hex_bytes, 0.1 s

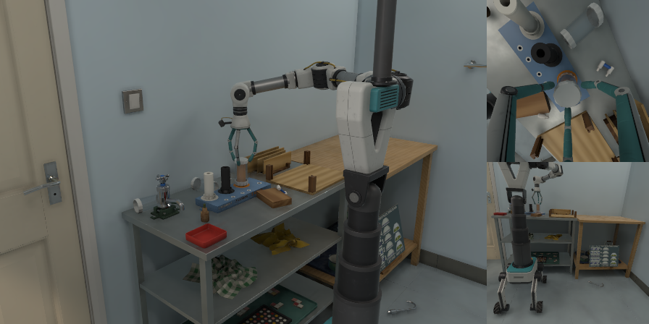R -17 548 1746, 0 100 1, 25 -1 97, 63, tips 0 -38 199, 33 19 199, -33 19 199. Base. Camera 1506, 0 30 95, 100 1 0

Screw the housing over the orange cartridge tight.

8028057FF8007FD55FA34800800800800800800800800800800800800
